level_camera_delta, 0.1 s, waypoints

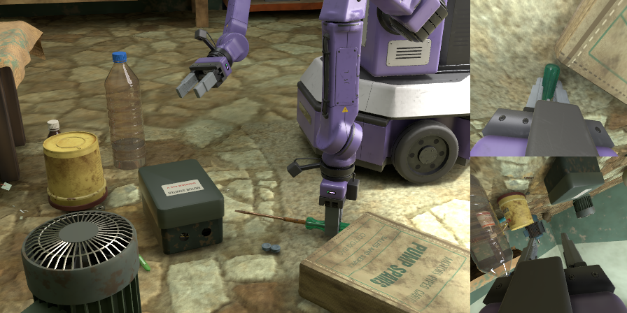R -119 437 1355, -51 34 -79, 79 -18 -59, 50. L 202 639 1030, 1 100 0, -34 1 -94, 24. Camera 661, -1 42 91, 100 1 0

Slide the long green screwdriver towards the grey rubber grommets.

R500500500500500499499 L496507494500495500494
